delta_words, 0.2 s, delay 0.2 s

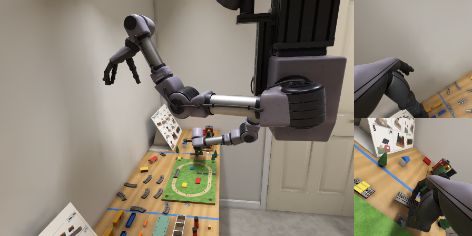R 103 719 1401, 1 100 2, 14 -2 99, 11, tips 15 28 108, 22 62 110, 5 45 64, -12 42 57, -28 40 52. L -220 121 904, 0 100 0, 98 0 -18, 96, tips 15 12 123, 26 -105 124, 5 -106 125, -16 -106 122, -40 -102 103. Base. Camera 1606, -2 30 95, 100 5 0

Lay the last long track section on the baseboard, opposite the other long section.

R right 7 up 8 near 90 ccw 28 close 11t501504499i500496498m500500500r500499501l500500500 L right 0
